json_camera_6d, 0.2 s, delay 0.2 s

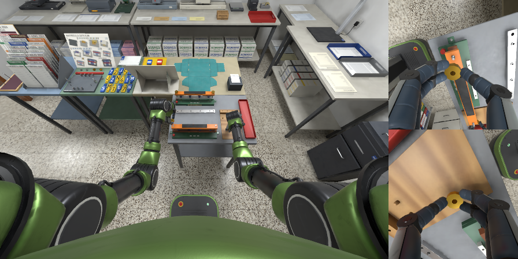R 266 -13 1052, 0 50 86, -49 75 -44, 18, tips 0 -17 145, 12 18 147, -12 17 146. L -150 -65 936, 0 50 86, 37 -80 47, 18, tips 0 20 145, 12 -15 147, -12 -17 146. Base. Camera 961, 0 -50 -87
{"right": {"position": [0.266, -0.013, 1.052], "rotation": [0.872, 0.423, -0.245, -0.489, 0.754, -0.439], "gripper": 0.018, "thumb": [0.000, -0.017, 0.145], "index": [0.012, 0.018, 0.147], "middle": [-0.012, 0.017, 0.146]}, "left": {"position": [-0.150, -0.065, 0.936], "rotation": [-0.929, -0.318, 0.187, 0.369, -0.804, 0.467], "gripper": 0.018, "thumb": [0.000, 0.020, 0.145], "index": [0.012, -0.015, 0.147], "middle": [-0.012, -0.017, 0.146]}, "base": [0.000, 0.000, 0.000]}

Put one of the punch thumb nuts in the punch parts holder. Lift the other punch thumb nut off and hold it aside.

{"right": {"position": [0.270, 0.003, 1.078], "rotation": [0.865, 0.434, -0.253, -0.503, 0.747, -0.436], "gripper": 0.003, "thumb": [0.000, -0.002, 0.139], "index": [0.012, 0.004, 0.142], "middle": [-0.012, 0.006, 0.143]}, "left": {"position": [-0.150, -0.065, 0.936], "rotation": [-0.929, -0.318, 0.187, 0.369, -0.804, 0.467], "gripper": 0.003, "thumb": [0.000, 0.009, 0.142], "index": [0.012, -0.008, 0.144], "middle": [-0.012, -0.008, 0.143]}, "base": [0.000, 0.000, 0.001]}
